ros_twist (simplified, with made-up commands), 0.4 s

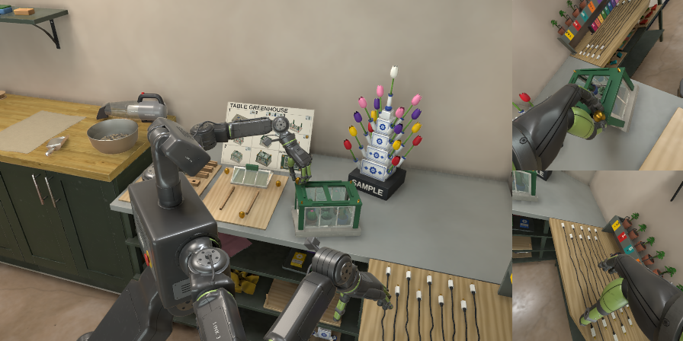R 333 -418 255, 0 0 -100, 100 0 0, 96, tips 15 -12 123, 21 106 124, 4 106 125, -13 107 122, -28 104 102. L 571 236 167, 0 0 -100, -37 93 0, 18, tips 16 -31 124, 23 -63 125, 6 -64 125, -10 -41 59, -22 -41 54. Base. Camera -181 -924 1065, 38 76 -53, 89 -45 -1

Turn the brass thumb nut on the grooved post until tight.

right_twist: {linear: {x: 0.002, y: -0.002, z: -0.001}, angular: {x: 0.00, y: 0.00, z: 0.00}}
right_gripper: {position: 0.096}
right_thumb: {thumb_x: 0.000, thumb_y: 0.000, thumb_z: 0.000}
right_index: {index_x: 0.000, index_y: 0.000, index_z: 0.000}
right_middle: {middle_x: 0.000, middle_y: 0.000, middle_z: 0.000}
right_ring: {ring_x: 0.000, ring_y: 0.000, ring_z: 0.000}
right_little: {little_x: 0.000, little_y: 0.000, little_z: 0.000}
left_twist: {linear: {x: 0.002, y: -0.003, z: -0.001}, angular: {x: -0.02, y: -0.01, z: -1.19}}
left_gripper: {position: 0.003}
left_thumb: {thumb_x: 0.000, thumb_y: 0.000, thumb_z: 0.000}
left_index: {index_x: 0.000, index_y: 0.000, index_z: 0.000}
left_middle: {middle_x: 0.000, middle_y: 0.000, middle_z: 0.000}
left_ring: {ring_x: 0.000, ring_y: 0.000, ring_z: 0.000}
left_little: {little_x: 0.000, little_y: 0.000, little_z: 0.000}
cmd_vel: {linear: {x: 0.000, y: 0.000}, angular: {z: 0.000}}
